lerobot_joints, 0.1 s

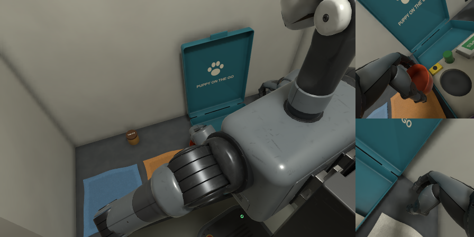R joints -30 24 1 130 12 -63 21, 393 -374 119, 0 0 -100, 98 -21 0, 44, tips 17 17 124, 26 77 125, 6 77 125, -13 40 67. L joints 19 50 -78 138 -8 -78 73, 340 36 142, 0 0 -100, -95 31 0, 86, tips 17 4 124, 28 -98 124, 6 -100 125, -14 -43 56. Torso joints 753. Base. Camera -96 326 930, 59 -27 -76, -50 -86 -9
{"right_j1.pos": -30.0, "right_j2.pos": 24.5, "right_j3.pos": 1.2, "right_j4.pos": 130.0, "right_j5.pos": 12.0, "right_j6.pos": -63.5, "right_j7.pos": 20.9, "right_grip.pos": 46, "right_thumb_x.pos": 17.1, "right_thumb_y.pos": 16.7, "right_thumb_z.pos": 123.9, "right_index_x.pos": 26.3, "right_index_y.pos": 77.1, "right_index_z.pos": 124.8, "right_middle_x.pos": 5.6, "right_middle_y.pos": 77.2, "right_middle_z.pos": 124.5, "right_ring_x.pos": -13.1, "right_ring_y.pos": 40.1, "right_ring_z.pos": 66.7, "left_j1.pos": 18.7, "left_j2.pos": 50.1, "left_j3.pos": -77.9, "left_j4.pos": 138.2, "left_j5.pos": -8.3, "left_j6.pos": -78.3, "left_j7.pos": 73.1, "left_grip.pos": 90, "left_thumb_x.pos": 16.9, "left_thumb_y.pos": 3.6, "left_thumb_z.pos": 123.6, "left_index_x.pos": 28.3, "left_index_y.pos": -98.3, "left_index_z.pos": 124.5, "left_middle_x.pos": 5.6, "left_middle_y.pos": -100.1, "left_middle_z.pos": 124.5, "left_ring_x.pos": -13.5, "left_ring_y.pos": -42.6, "left_ring_z.pos": 56.3, "t1.pos": 753.4, "forward.pos": 0.0, "left.pos": 0.0, "turn_left.pos": 0.0}

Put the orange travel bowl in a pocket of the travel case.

{"right_j1.pos": -30.0, "right_j2.pos": 24.5, "right_j3.pos": 1.2, "right_j4.pos": 130.0, "right_j5.pos": 12.0, "right_j6.pos": -63.4, "right_j7.pos": 20.9, "right_grip.pos": 46, "right_thumb_x.pos": 17.2, "right_thumb_y.pos": 16.8, "right_thumb_z.pos": 123.9, "right_index_x.pos": 26.4, "right_index_y.pos": 77.2, "right_index_z.pos": 124.8, "right_middle_x.pos": 5.6, "right_middle_y.pos": 76.4, "right_middle_z.pos": 124.4, "right_ring_x.pos": -13.3, "right_ring_y.pos": 40.0, "right_ring_z.pos": 66.1, "left_j1.pos": 18.8, "left_j2.pos": 43.7, "left_j3.pos": -81.4, "left_j4.pos": 136.7, "left_j5.pos": -11.6, "left_j6.pos": -82.7, "left_j7.pos": 73.0, "left_grip.pos": 74, "left_thumb_x.pos": 17.6, "left_thumb_y.pos": -7.1, "left_thumb_z.pos": 124.9, "left_index_x.pos": 27.3, "left_index_y.pos": -91.7, "left_index_z.pos": 125.6, "left_middle_x.pos": 5.6, "left_middle_y.pos": -96.7, "left_middle_z.pos": 125.2, "left_ring_x.pos": -13.4, "left_ring_y.pos": -42.6, "left_ring_z.pos": 56.3, "t1.pos": 753.4, "forward.pos": -0.1, "left.pos": 0.0, "turn_left.pos": 0.0}
